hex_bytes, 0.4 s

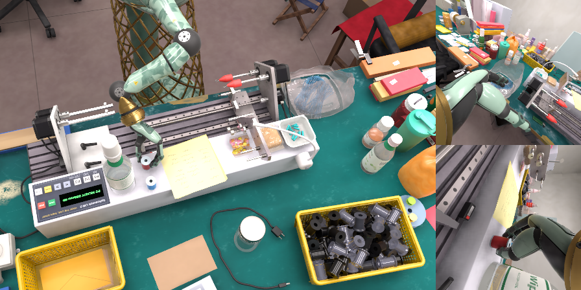R -106 1059 477, -16 74 -65, 97 0 -24, 22, tips 13 22 105, 18 56 106, 3 57 106. L 247 915 997, -41 51 -75, -91 -26 32, 81, tips 13 10 103, 18 -89 104, 3 -89 105. Camera 1212, 7 89 45, 100 -8 0

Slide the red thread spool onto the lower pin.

79882F78278287E873EFA8018627DF7F47C67F47FF7CE7F0800800800800800800000800800800800800800800800800
